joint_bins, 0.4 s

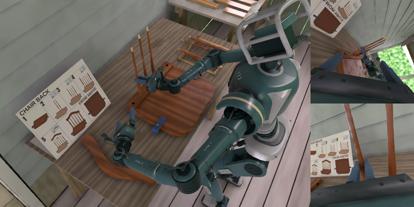R joints 59 1 -84 79 -26 -64 91, 609 111 905, 97 20 -11, 20 -98 -3, 14. L joints 68 83 -92 85 11 56 -61, 491 371 946, 55 -83 -8, -44 -37 82, 110. Torso joints 331. Base. Camera -8 919 1951, 33 -53 -78, -84 -54 1

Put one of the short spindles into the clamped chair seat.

127 127 128 127 126 129 129 1 128 128 128 128 128 128 128 255 128 128 128 128
